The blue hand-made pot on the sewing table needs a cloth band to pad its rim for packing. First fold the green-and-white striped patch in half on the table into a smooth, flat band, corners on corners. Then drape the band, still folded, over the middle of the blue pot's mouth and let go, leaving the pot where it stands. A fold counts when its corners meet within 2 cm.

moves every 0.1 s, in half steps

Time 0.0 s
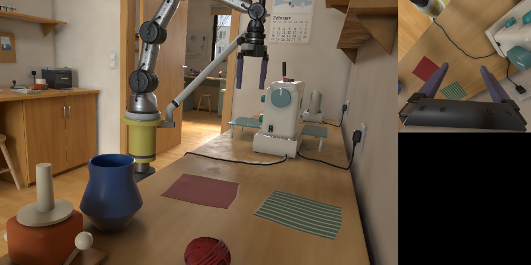C512 R546517515500600500592500538080e479433537

hold
R500500486
R501502462500498500494
R502504437498496498500
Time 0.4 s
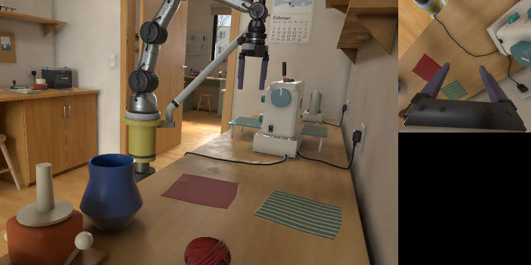C512 R546517509500600500592500539074e480434536

R504508423497494494493
R502512413495490491500
R501518405492486489492
R501522403490482487500
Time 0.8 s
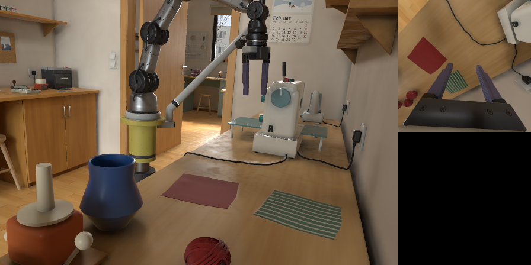C512 R546520490507600496588495547059e482436529

R501528405488478487494
R500534407486476486500
R500536409486476484500
R500540413484476484500
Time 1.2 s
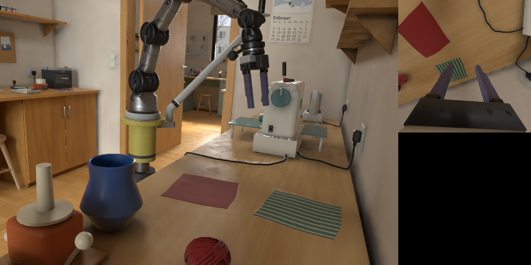C512 R546527469520597489577491563053e482439520

R501546417482474484500
R499550421482474484500
R500554425482476484500
R502560429480478487500
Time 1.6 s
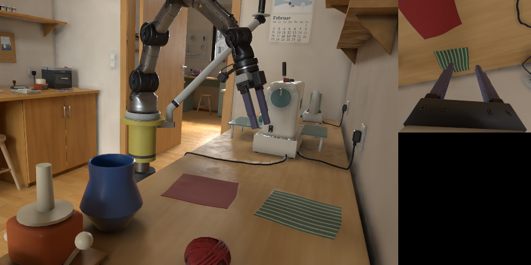C512 R546539452534592482563492577053e482444511

R505566431480478487500
R506572437482480488500
R506578443483484490500
R510580454487488492500
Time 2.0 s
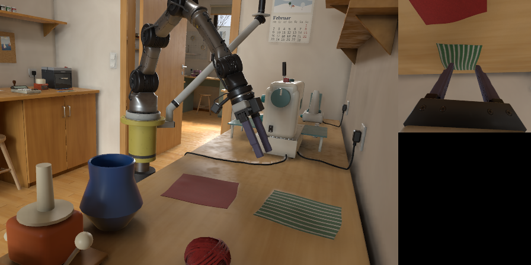C512 R547555439544587476552498586053e485454501

R512578466491492495500
R511568476
R510558486498498498500
R507538493
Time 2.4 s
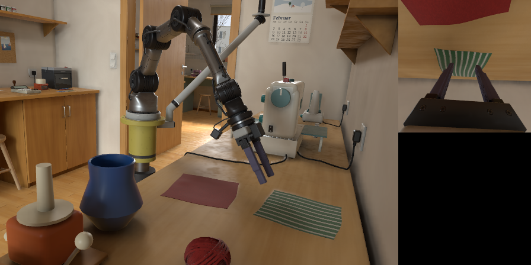C512 R550570434546585475549500587053e488466494

R504516497
hold
hold
hold
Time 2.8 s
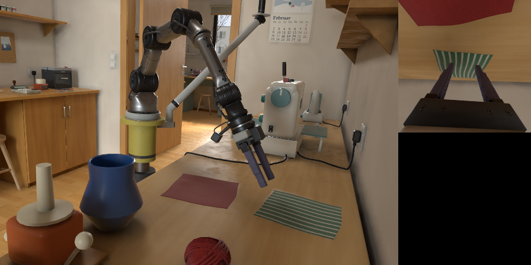C512 R550570434546585474549500587053e489468493

hold
R502512498500498502500
R505526493
R505534491
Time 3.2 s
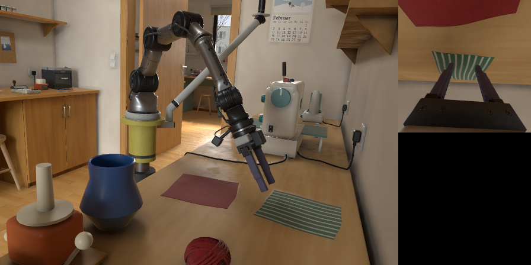C512 R551574433545585475548500588053e490470492

R503536494
R501532496
R500526498
R500512498
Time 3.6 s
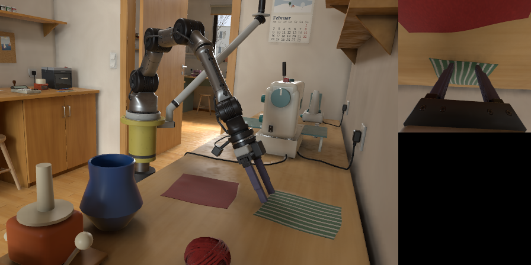C512 R551580432545586475548500588053e491475490

R500504500
hold
hold
R500502500
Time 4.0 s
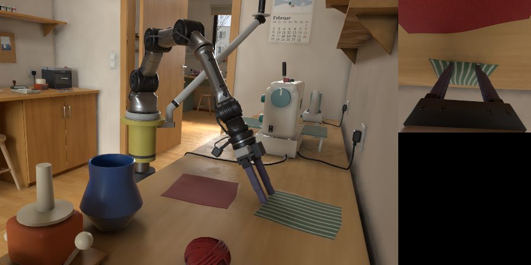C512 R551580432545585475548500588053e491476490

R500506500
R500508500
R500508500
R500506502500498500490
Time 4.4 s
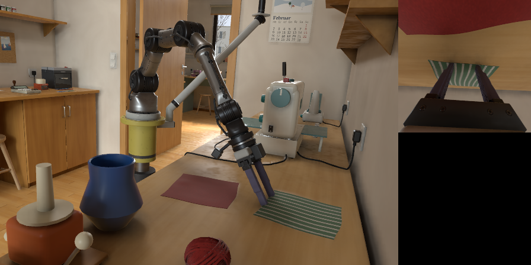C512 R551582432546585475548500588053e491477490

hold
R498508502500500502500
R498508500
R498508500500500502490
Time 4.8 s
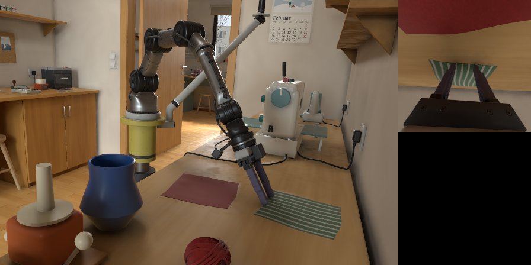C512 R551582432546585475548500588037e491477490

hold
R498510502
hold
R498510502500500500490
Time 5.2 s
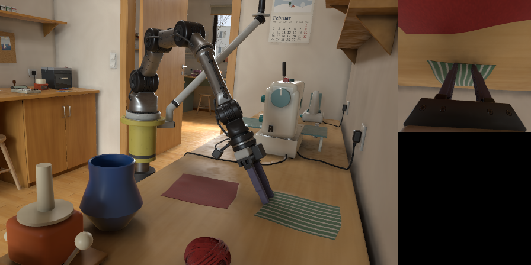C512 R551582432546585475548500588027e491477489

R498510502500500500490
hold
hold
R496512501500500502492
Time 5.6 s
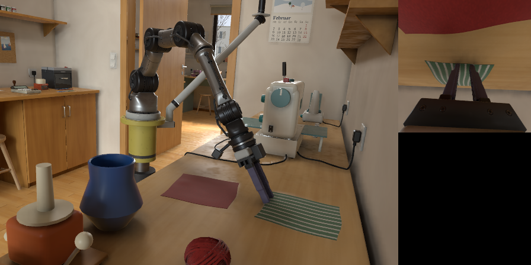C512 R551582432546585475548500588017e491477490

hold
hold
hold
R496512503500502502492
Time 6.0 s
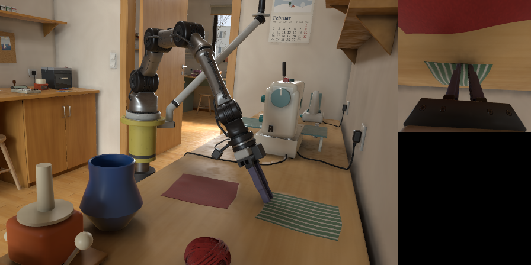C512 R551582432546585475548500588009e491477490

hold
R496510503500500502503
hold
R499510504502500502495
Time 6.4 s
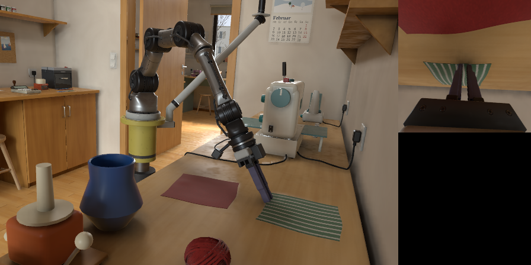C512 R551582432546585474548501588010e491477490

R499512504502500502495
hold
hold
hold
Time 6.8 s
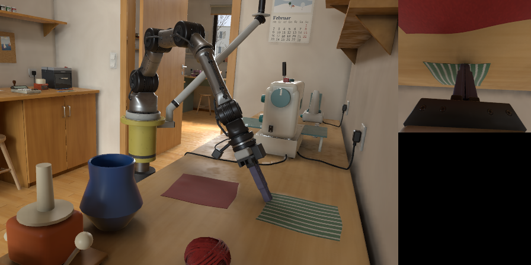C512 R551582432546585474548500588000e491477490

hold
hold
hold
R497510505
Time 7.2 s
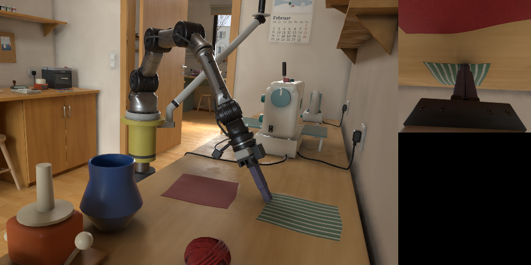C512 R551582432546585474548500588000e491477490

hold
hold
R499512504
hold
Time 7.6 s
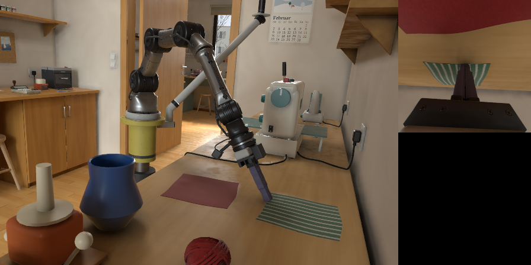C512 R551582432546585474548500588000e491477490

hold
hold
hold
hold
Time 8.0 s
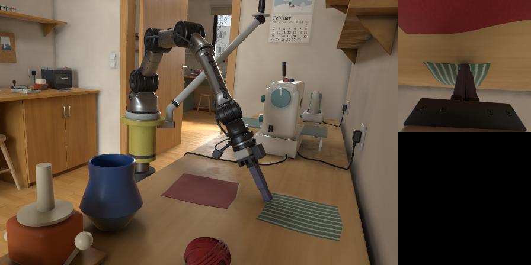C512 R551582432546585474548500588000e491477490

hold
hold
hold
hold
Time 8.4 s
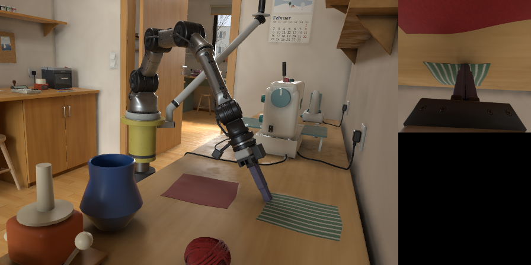C512 R551582432546585474548500588000e491477490

hold
hold
hold
hold
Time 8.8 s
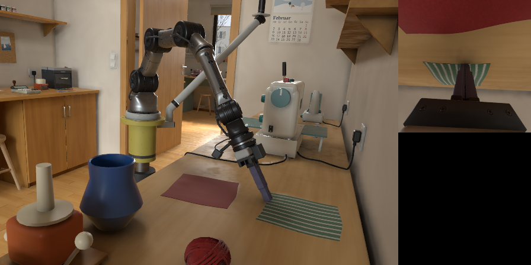C512 R551582432546585474548500588000e491477490

hold
hold
hold
hold
